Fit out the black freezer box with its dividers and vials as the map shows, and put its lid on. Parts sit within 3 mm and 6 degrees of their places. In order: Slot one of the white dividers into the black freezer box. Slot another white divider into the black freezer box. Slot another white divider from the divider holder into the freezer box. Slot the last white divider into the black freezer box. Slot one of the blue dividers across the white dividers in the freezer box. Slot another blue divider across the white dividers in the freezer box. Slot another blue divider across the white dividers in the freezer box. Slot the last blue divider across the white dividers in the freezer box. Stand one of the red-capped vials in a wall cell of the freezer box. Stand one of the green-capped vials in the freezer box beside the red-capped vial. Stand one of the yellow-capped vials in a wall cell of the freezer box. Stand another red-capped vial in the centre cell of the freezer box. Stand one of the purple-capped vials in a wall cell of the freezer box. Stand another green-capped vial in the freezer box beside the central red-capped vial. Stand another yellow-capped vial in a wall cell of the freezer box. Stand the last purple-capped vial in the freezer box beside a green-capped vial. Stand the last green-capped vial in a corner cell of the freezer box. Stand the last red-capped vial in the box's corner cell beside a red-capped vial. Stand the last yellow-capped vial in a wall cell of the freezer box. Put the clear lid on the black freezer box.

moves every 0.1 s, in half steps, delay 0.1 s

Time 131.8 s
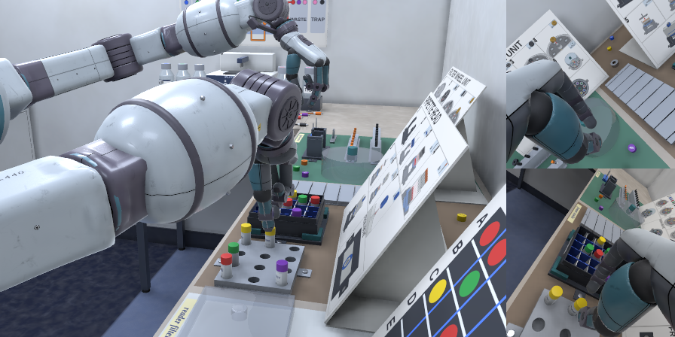C518 R509584449502600505531495595013t521535653i523581655m508555593e434545333 L536551561500600500413500550001t521458653i524427655m509445593e410529596

R500514500500498500500
R500526500
R501530502
R503520500
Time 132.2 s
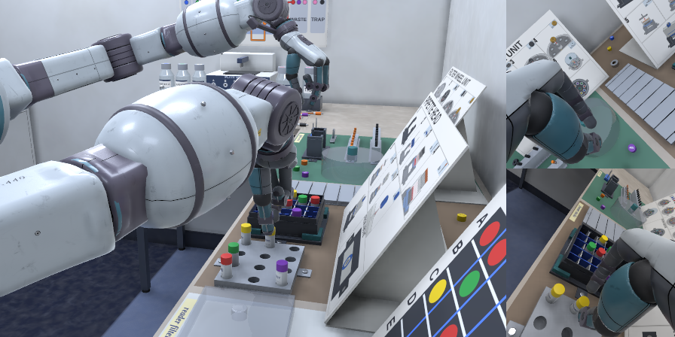C518 R509587449502600505530495595013t521535653i523581655m508555593e434548333 L537551561500600500413500550001t521458653i524427655m509445593e410529596

R500510500
hold
hold
Rt500501500i500499500
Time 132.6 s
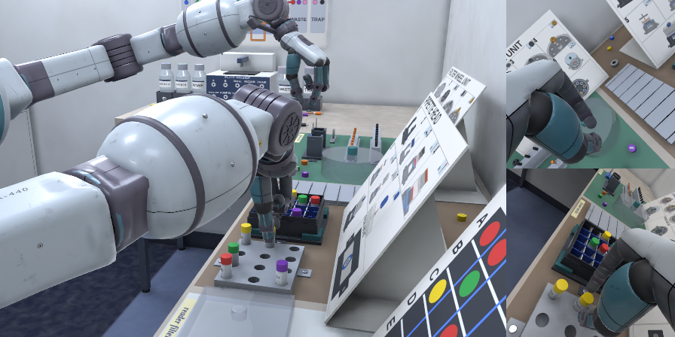C518 R510589449502600505530495595013t521535653i523581655m508555593e434549333 L537551561500600500413500550001t521458653i524427655m509445593e410529596

Rt500504500i501496500
hold
Rt500504500i500496500
Rt500503500i500496500
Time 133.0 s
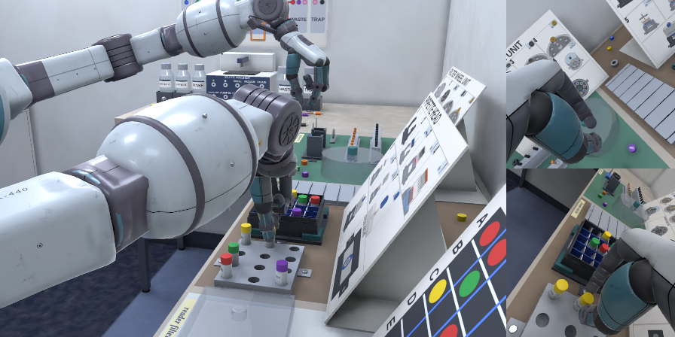C518 R510589449502600505530495595007t522539653i524577655m508555593e434549333 L537551561500600500413500550001t521458653i524427655m509445593e410529596

Rt500503500i500496500
Rt500503500i501495500
Rt500503499i501496499m500500499
R500502500t500507498i501493497m500499496
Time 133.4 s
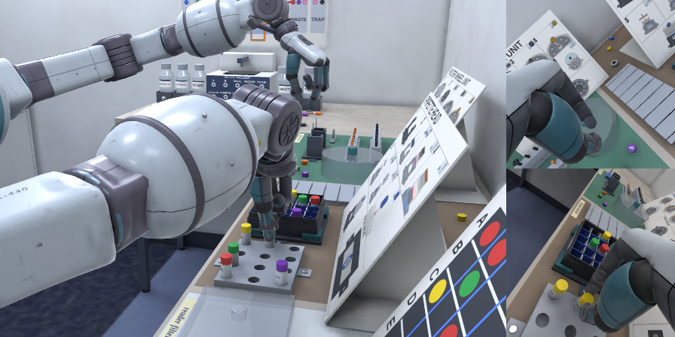C518 R510589449502600505530495595004t522540653i524575655m508555593e434549333 L537551561500600500413500550001t521458653i524427655m509445593e410529596

Rt501511497i502489496
R500498500t501511497m500500496
R500484500t502512497i502489497m500500496
R501466502m500500496
